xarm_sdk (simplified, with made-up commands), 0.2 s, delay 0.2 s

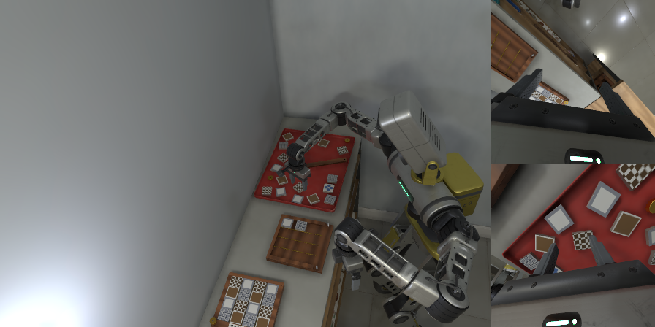R 406 -359 65, 0 0 -100, 53 -85 0, 59. L 401 221 298, 0 0 -100, 0 100 0, 110. Base. Camera 649 830 1466, -2 -71 -71, -97 19 -16
right.set_servo_cartesian([405.9, -359.4, 65.3, -179.9, -0.1, 31.9])
right.set_gripper_position(457)
left.set_servo_cartesian([401.4, 221.2, 297.7, -180.0, 0.0, -180.0])
left.set_gripper_position(850)
base.move(0.0, 0.0, 0.0)

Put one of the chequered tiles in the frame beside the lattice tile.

right.set_servo_cartesian([398.7, -387.3, 59.7, -179.9, 0.0, 27.7])
left.set_servo_cartesian([401.2, 221.4, 297.9, -180.0, 0.0, -180.0])
base.move(-0.3, 0.0, 0.0)
